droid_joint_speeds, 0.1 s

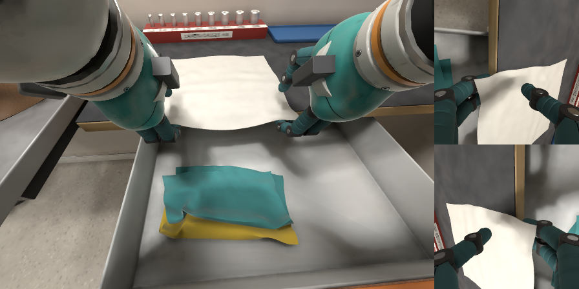R joints 62 52 -81 140 24 -94 -80, 370 -138 864, 59 -1 -80, -80 -1 -59, 39, tips 0 -28 146, 12 27 147, -12 28 147. L joints 73 38 -86 132 -150 98 110, 371 65 865, 59 1 -81, 81 1 59, 38, tips 0 28 146, 12 -27 147, -12 -28 147. Torso joints 486. Base. Head -4 56. Camera 179 -5 1030, 56 -4 -83, -7 -100 0

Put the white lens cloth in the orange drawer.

[-0.01, 0.00, 0.00, 0.00, 0.03, 0.01, 0.00, 0.77, 0.000, 0.018, 0.000, 0.000, -0.017, 0.000, 0.000, -0.015, 0.000, -0.01, 0.00, 0.01, 0.00, 0.03, -0.01, 0.00, 0.77, 0.000, -0.019, 0.000, 0.000, 0.017, 0.000, 0.000, 0.014, 0.000, 0.000, 0.000, 0.000, 0.00, 0.00, 0.00]
